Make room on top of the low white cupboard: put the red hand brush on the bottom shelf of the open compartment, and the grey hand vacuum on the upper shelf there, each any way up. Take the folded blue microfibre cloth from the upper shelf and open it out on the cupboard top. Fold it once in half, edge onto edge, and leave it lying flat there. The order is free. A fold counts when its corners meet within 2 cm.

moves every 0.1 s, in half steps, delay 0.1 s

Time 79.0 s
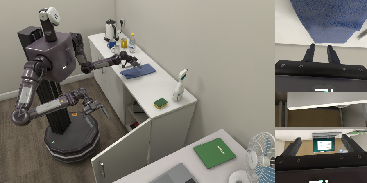C540 R450731454556557440573500568110e342705440 L518748649568568527462500593034e396739624

L548516596500490502500
L548518596500490502500
L550518596500490502500
L548516594500490500500
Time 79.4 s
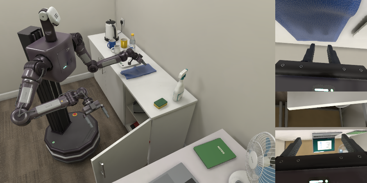C540 R450731454556557440573500568110e342705440 L528752667564570531456501590034e407736625

L538512579502490500500
L528508557502494500500
L515502532500496500500
hold
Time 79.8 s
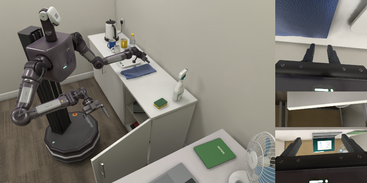C540 R450731455556557440573500568110e342705440 L536756683562571534451501587034e419729630

hold
L498496500
L498500502
L498512502
L496524502
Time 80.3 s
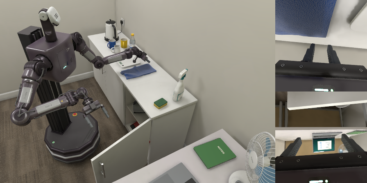C540 R450731455556557440573500568110e342705440 L536756683562571535451501587034e419729630

L496528502
L498526502502500500487
L501516494
L506504487500500498475
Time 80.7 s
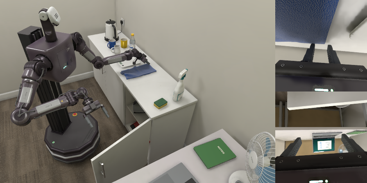C540 R450731455556557440573500568110e342705440 L536762683562571535451500587034e418730630

L508498483
L508498483
hold
hold
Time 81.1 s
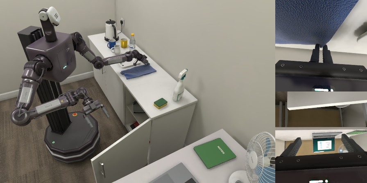C540 R450731454556557440573500568110e342705440 L538762680562570535451500587007e419730629

L498498500
L498498500500500500495
hold
hold
hold
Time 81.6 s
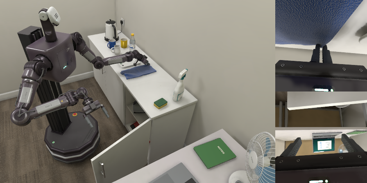C540 R450731455556557440573500568110e342705440 L538762680562570535451500587004e419730629

hold
hold
L498490498
L500478496
L500468496
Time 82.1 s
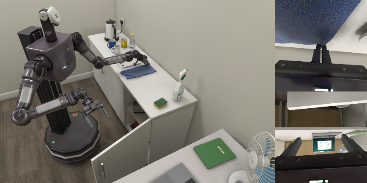C540 R450731455556557440573500568110e342705440 L538761679562570535451500587004e419729629

L500464496
L501474494
L500488496
hold
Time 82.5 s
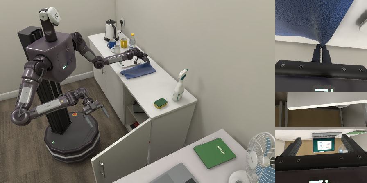C540 R450731455556557440573500568110e342705440 L539756678562570535451500587004e420729629

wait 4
L496496498
hold
hold
hold
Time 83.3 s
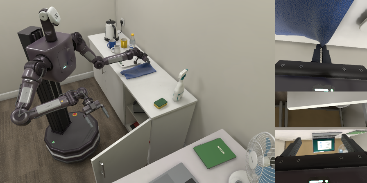C540 R450731455556557440573500568110e342705440 L539755678562570535451500587004e420729629

L506482485500502500500
L513464469
L521450452502502500500
L527446439502504498500
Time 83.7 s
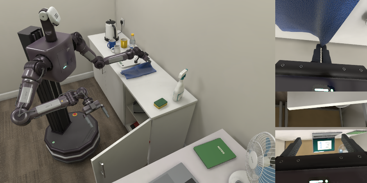C540 R450731455556557440573500568110e342705440 L542749672563570534452500588004e422728629

L534456427502506498500
L539474420500508498500
L541488416500508498500
L541498416500508498500
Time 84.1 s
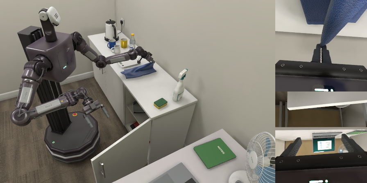C540 R450731454556557440573500568110e342705440 L549743657565569532456500590003e426726627

L541502416500508498500
L539504418500506496500
L536510426502506496500
L534518433502506498500
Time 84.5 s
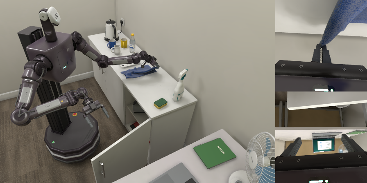C540 R450731454556557440573500568110e342705440 L560745637568567529461499592003e433721620

L529524441500506500500
L526530449500506498500
L521532452500506498500
L519532458
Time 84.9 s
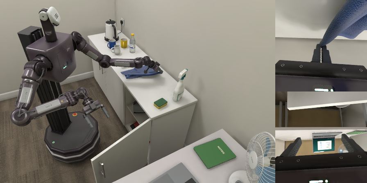C540 R450731454556557440573500568110e342705440 L566750626569567527464499593003e437717616

L516528466
L511520473500502500500
L504508486
hold
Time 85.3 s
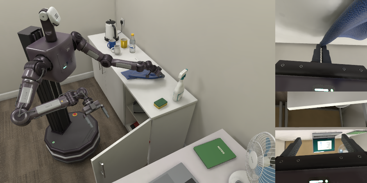C540 R450731454556558440573500568110e342705440 L569756619570567526466499594003e441713611

hold
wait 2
L498500502
hold
hold
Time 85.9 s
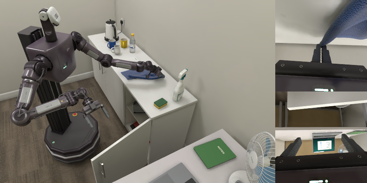C540 R450731454556557440573500568110e342705440 L569756619570567526466499594003e441713611

hold
L501504494
L503510488500502500530
L503506490
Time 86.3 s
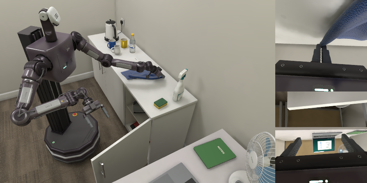C540 R450731454556557440573500568110e342705440 L570758618570567526466499594003e442711610

L498500496500500498500
L496498500
hold
hold
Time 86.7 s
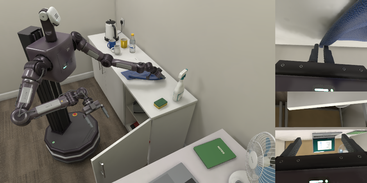C540 R450731454556557440573500568110e342705440 L570758617570566526466499594028e442711609

hold
hold
L498494502
L496476502
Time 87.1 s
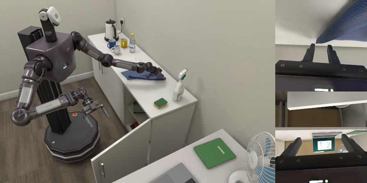C540 R450731454556557440573500568110e342705440 L570758617570566526466499594033e442711609

L494456501
L485438508
L470428519498498502500
L443448538498494502500
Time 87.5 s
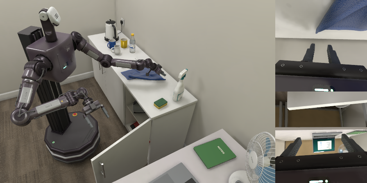C540 R450731454556558440573500568110e342705440 L568748618570566526466499594033e441713611

L422472554500492502500
L411488561500492504500
L409494562498492504500
L406496564498490504500
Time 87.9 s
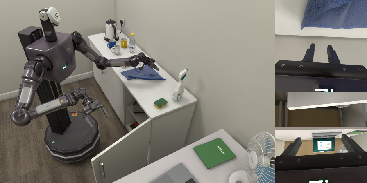C540 R450731454556557440573500568110e342705440 L551741629567568529461500592033e430724619

L407496562498490504500
L409494562500490502500
L409496562500490502500
L407496562498492504500
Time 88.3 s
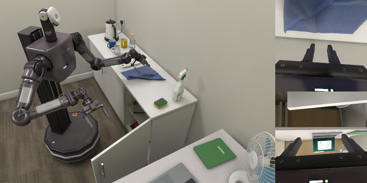C540 R450731454556557440573500568110e342705440 L529740644564570533454500589033e411734629

L406494564498492504500
L408494564500490504500
L409496562500490504500
L407496562498490504500
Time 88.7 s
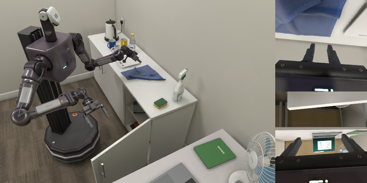C540 R450731454556557440573500568110e342705440 L508739658560572536449500586033e396738632

L407496562498490504500
L407496562500490504500
L411496563500490504500
L426498552
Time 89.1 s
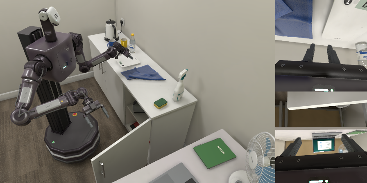C540 R450731454556557440573500568110e342705440 L491738670556573538444500583033e387740628

L443498538500494502500
L470498521
L489500509
hold
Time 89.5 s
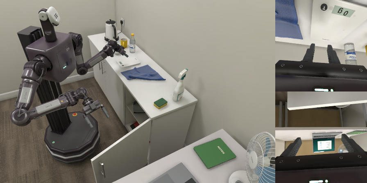C540 R450731454556557440573500568110e342705440 L481737676554574540441499581033e382741621

hold
hold
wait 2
L500500500
hold
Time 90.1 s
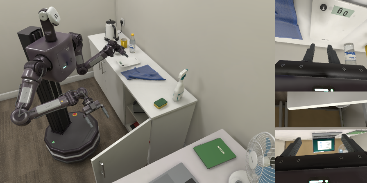C540 R450731454556557440573500568110e342705440 L481737676554574540441499581033e382741621

hold
hold
L512506485500494500500
L526514465498486500500
L536526448498480500500
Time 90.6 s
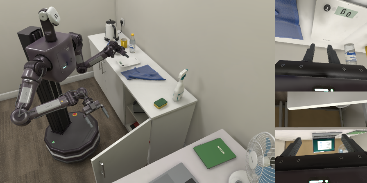C540 R450731454556557440573500568110e342705440 L483738674552574542438499579033e381741626

L543534434498478500500
L548538429500476500500
L548538429500474500500
L548536429498472500500
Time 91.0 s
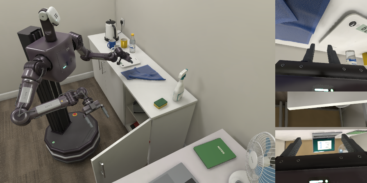C540 R450731455556557440573500568110e342705440 L495748658543574552423499564033e393723661

L546532429498472498500
L539524438498478498500
L532518451498484500500
L517508470
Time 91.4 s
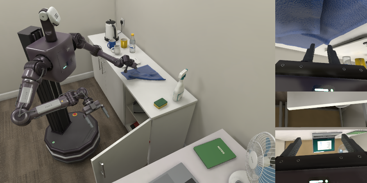C540 R450731454556558440573500568110e342705440 L502754646534574558414500550033e409717661

L505500489
hold
L500496498498500498500
hold
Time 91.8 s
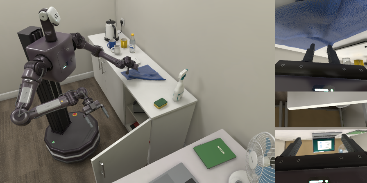C540 R450731455556557440573500568110e342705440 L504755644533574558413500549033e413717658

hold
hold
hold
L496514500
L496528500
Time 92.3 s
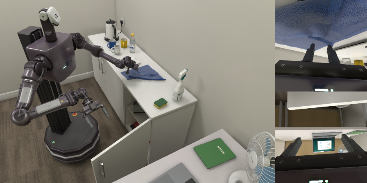C540 R450731454556557440573500568110e342705440 L504755644533574558413501549033e413718657

L496534500
L498530500500500500487
L504518496
L513504493500500500475
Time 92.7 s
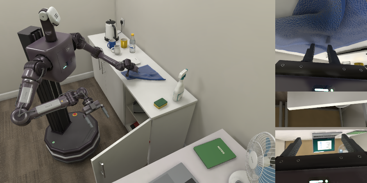C540 R450731454556557440573500568110e342705440 L504762643533575558413500549033e412720656

L515498490
L513498491
L507498495
hold
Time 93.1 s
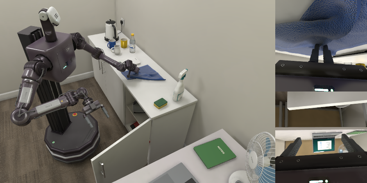C540 R450731454556558440573500568110e342705440 L507762642533575558413500549007e414720653

hold
L498498502500500500495
hold
hold
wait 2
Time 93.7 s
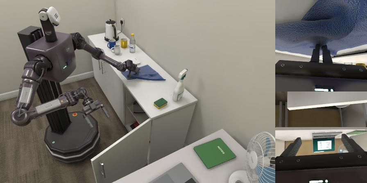C540 R450731454556557440573500568110e342705440 L507762642532575558413500549006e415720653

hold
L498498500
L498486498
L498474496
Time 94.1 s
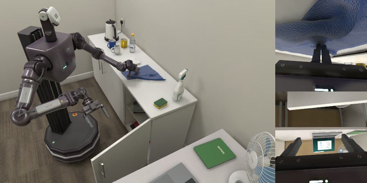C540 R450731454556557440573500568110e342705440 L507762641533575558413500549004e415720653

L501468494
L499468494
L498480498
hold
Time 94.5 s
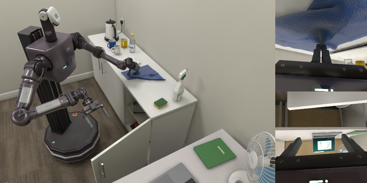C540 R450731454556557440573500568110e342705440 L507755640533575558413500549004e416718655

hold
L500480486500508500500
L500462468500516500500
L499450452502524498500
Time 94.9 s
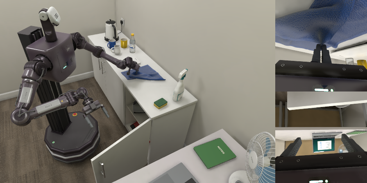C540 R450731455556557440573500568110e342705440 L508753638535575557415500552004e417717655

L499448439502532498500
L498460431500534500500
L498478427500534500500
L498492427502534498500
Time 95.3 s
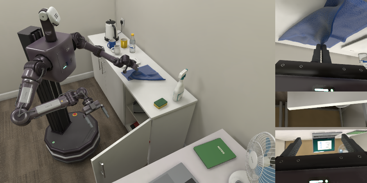C540 R450731454556557440573500568110e342705440 L508743624548574548429500571004e417716656

L498500427500534498500
L496502425500534500500
L496504423500536500500
L498508423500536498500
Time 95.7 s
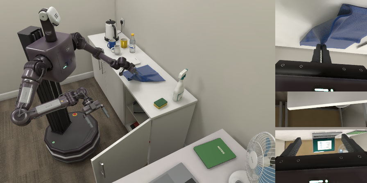C540 R450731454556557440573500568110e342705440 L507744605560573532453500588004e416721651

L496516427500534498500
L495526433500530498500
L497532439500528498500
L496538445500526500500
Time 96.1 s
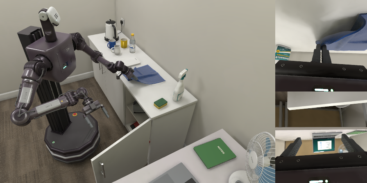C540 R450731454556557440573500568110e342705440 L507748592566572519472500596003e413725646

L497538451500522500500
L498532462500518498500
L497522472498514498500
L496512485498508500500
